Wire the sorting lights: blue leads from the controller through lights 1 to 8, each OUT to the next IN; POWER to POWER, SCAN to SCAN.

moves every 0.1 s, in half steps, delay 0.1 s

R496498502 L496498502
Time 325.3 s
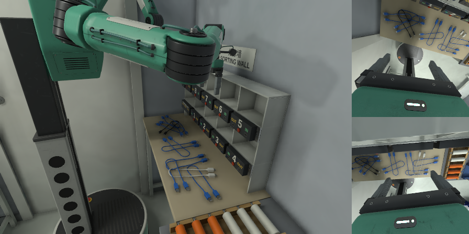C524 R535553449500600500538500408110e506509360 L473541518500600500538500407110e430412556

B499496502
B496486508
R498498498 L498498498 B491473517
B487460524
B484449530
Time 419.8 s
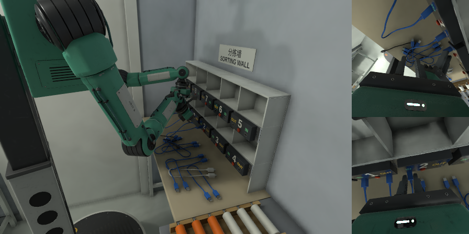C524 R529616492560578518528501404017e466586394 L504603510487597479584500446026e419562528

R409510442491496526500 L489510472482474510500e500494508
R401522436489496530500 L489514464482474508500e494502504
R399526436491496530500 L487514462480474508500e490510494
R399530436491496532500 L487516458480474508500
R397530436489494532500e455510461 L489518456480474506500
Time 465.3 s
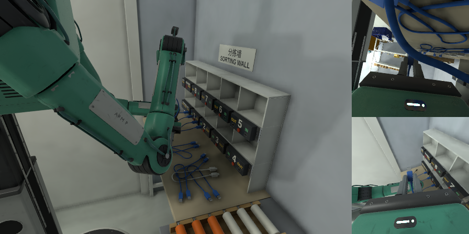C524 R493531475493542591600501507015e482573359 L492628456491548413600503491015e408582484

hold
R502508494500502500500 L498494500504502500500
R506520488498506500500 L498490500510506500500
R512540478496512500500 L498486500518512498500
R517558472494516498500 L496480500524516495500
R523570467492520498500 L494474502530520493500e507484530
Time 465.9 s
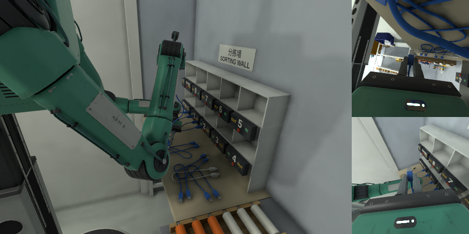C524 R496539471500544590600501500015e479576354 L492625457486558420599503485015e408581487

R525574467490522500500 L494474504532522493500e509474546
R525576465490522502500 L494474504530522491500e511474546
R525578467490522502500 L494474504530522491500
R525576465490522500500e459524467 L496474502530522489500
R525574465492520500500 L498474504530522487500e515478532
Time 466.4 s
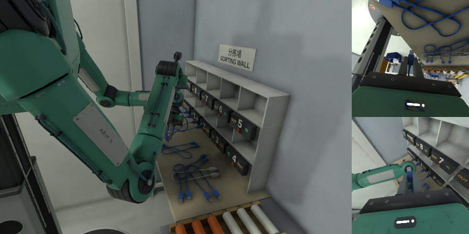C524 R503560463517552584598501480015e470583344 L491619458478579443594502466015e410576496

R527572465492520502500 L498478504528520487500e515470542
R531572467492522502500 L498480504528520487500
R533572469492522502500 L500482504528522485500
R533570469492522502500 L504484502528522483500
R535564467492522502500 L508490504528522483500
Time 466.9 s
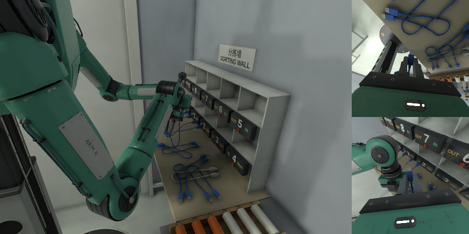C524 R512579455531558575592501462015e461587337 L491614459481593469586501449015e413570503

R539560469494522502500 L512496506526522481500
R539558471494522502500 L518500508526522481500
R535554475496522502500 L522500508524522479500
R532548479496522504500 L528502507524522477500
R528544481496522502500 L528504509524522477500
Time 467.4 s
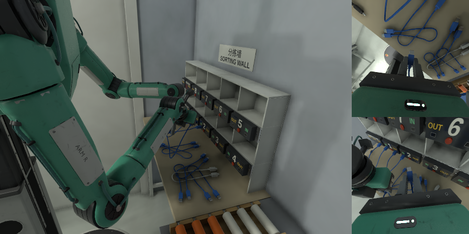C524 R522594449543563565583501444015e454589336 L496614461494600494574500433015e416567506

R524540483496522502500 L532504511522522478500
R522540484496522504500 L536506513520524478500
R522536486496524504500 L540508511517524476500
R520536484494526504500 L542508511517524474500
R518536484494526504500 L546508511517524474500e502502498
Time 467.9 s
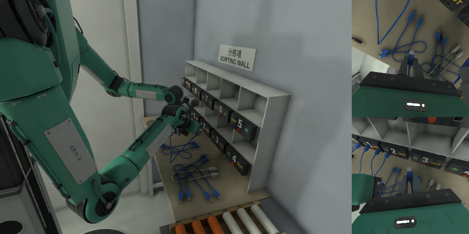C524 R528605445553567552569501428015e448590341 L507617465517598511558499419015e418565507

R518534484494526506500 L548508511515524474500
R518534484494528506500 L550510509515524474500
R518534484494528506500 L554508511513524472500
R514532486496526506500 L554508509513524472500
R514528488496524508500 L552508509511522474500
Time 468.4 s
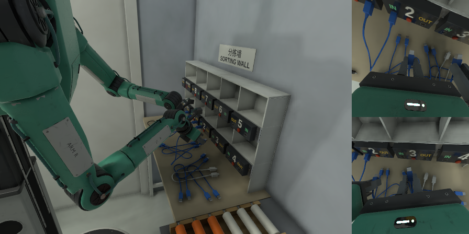C524 R533615442559572535550501413015e442589350 L521619468543589517539499408015e418565507

R514528488496524508500e511492528 L550508509508518478500
R516526488496526510500e526492517 L548508511506514484500
R512520490496520508500e530492509 L540506509504508490500
R508510494496512506500e528494505 L528502505
R502502496498506504500e524496497 L516498502
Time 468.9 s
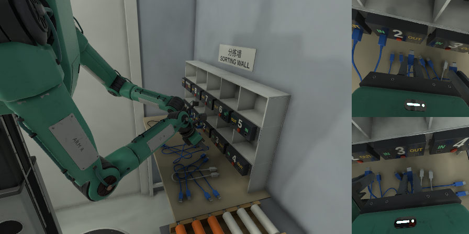C524 R536621440559578521533501406015e447587354 L532622471555582516529499404015e421565506

L506498500
Re514498494 L502498498
hold
hold
hold
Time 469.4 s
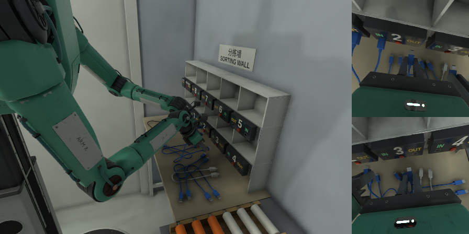C524 R536621440558579521532501405015e449587353 L533622471555582516529499404015e422565506

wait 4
R500498500
hold
hold
hold
L504500500500502502500
L510500502498502504500
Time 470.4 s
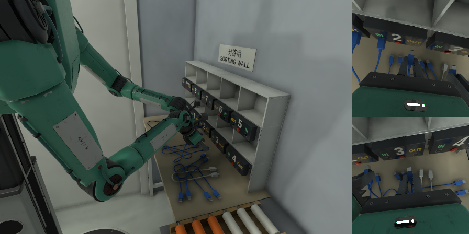C524 R536621440558579521532501405015e449587353 L534622471555582516529499404015e422565506

L516500504
L516500504500500502500
L516498504
L518496504
L522498504
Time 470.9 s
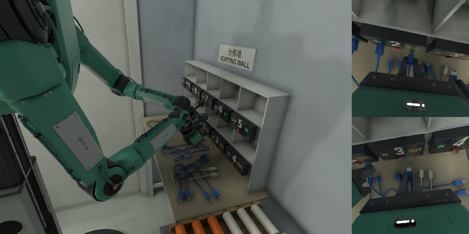C524 R536621440558579521532501405015e449587353 L538622472553583515528499404015e426564505

L524498505
L526500507
L528500509
L524500507e518492498
hold
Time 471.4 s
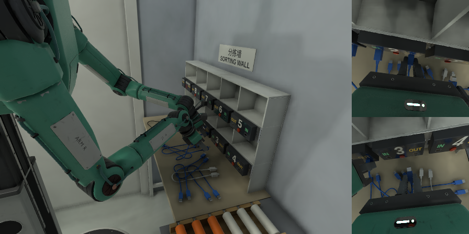C524 R535621440559578521532501405015e450587353 L541622473552584514528499404015e429563504

hold
L514500504
L508500502
L500498500
L496498498
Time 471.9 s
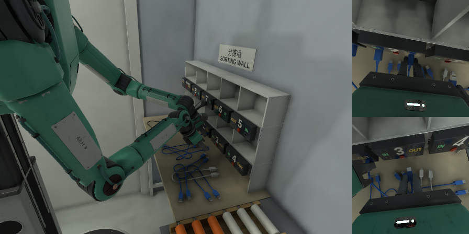C524 R536621440558579521532501405015e450587353 L541623473553584515528499404015e428563504

L496498496
R496496496 L496498496
hold
hold
L496496496500500500511
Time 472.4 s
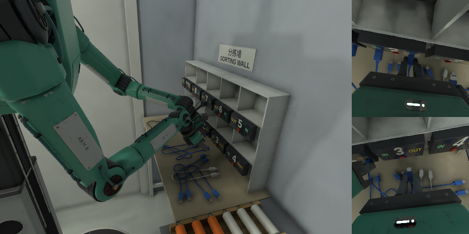C524 R536621440558579521532501405015e449587353 L541623473553583515528499404015e428563504

hold
hold
hold
hold
Re520498492
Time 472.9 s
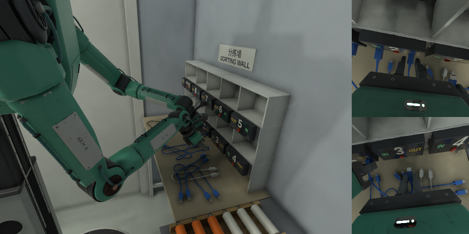C524 R536621440558579521532501405015e449587353 L540622473553583515528499404026e427563504

Re536498479
Re543496475
R496500502 L496486498
R494498510500502502500e514494506 L494472498
R488498518 L478464498502506498500
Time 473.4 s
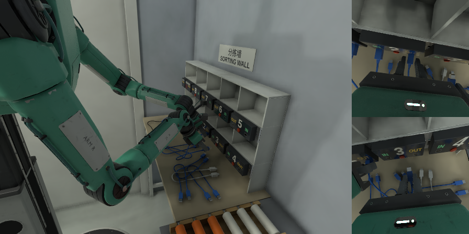C524 R536621441558579520532501405015e456587350 L540620473553583515528499404026e427562505

R488498522500504502500 L460462499502516496500
R489498524500504502500 L440470499500526494500
R489494526500502502500 L426480500500534490500
R491494532498502502500e519488530 L418490494500538490500e421468562
R493496538498504504500e535482529 L416494486500540492500
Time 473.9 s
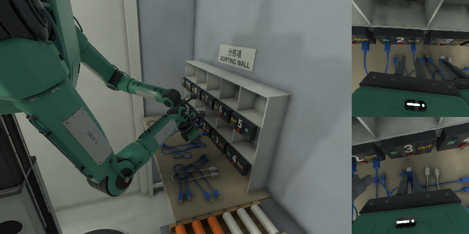C524 R533621448557580518529501404015e457585356 L524613473561579502505499400026e411557519

R507498540e551476531 L431502469500538494500
R523500536500502504500e557470529 L449512457500536498500
R529502523e546474523 L471514457500528500500
R522502510 L485508470500518502500
R510500502 L492504482500508502500
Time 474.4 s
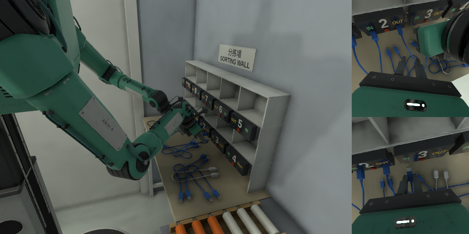C524 R538621456555582517527501404015e467579362 L512616465561578485477499403026e404552524

R502496500 L496498492500504500500
hold
R500498498
hold
hold
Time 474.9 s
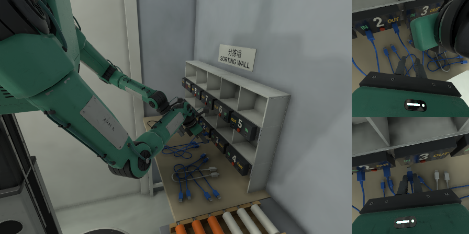C524 R538621457555581517528501404015e468579363 L512616464560578484475499403026e404552525

hold
hold
R504496498500500502500
R510496500498500504500
R514496502
R516496502500500502500
